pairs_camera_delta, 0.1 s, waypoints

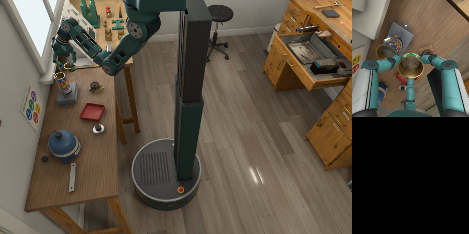R -579 -277 1318, -3 64 77, 98 -14 15, 52, tips 0 -34 152, 30 18 152, -29 17 152. Base. Camera 1048, 2 -64 -77

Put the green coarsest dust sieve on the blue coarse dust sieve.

position x=-34 y=+6 z=-19 rotation rx=+0.0 ry=-1.8 rz=-2.8 grip=-14 thumb thumb_x=+0 thumb_y=+13 thumb_z=-4 index index_x=-16 index_y=-10 index_z=-6 middle middle_x=+15 middle_y=-10 middle_z=-6 | base forward=+0 left=+0 turn_left=+0.0
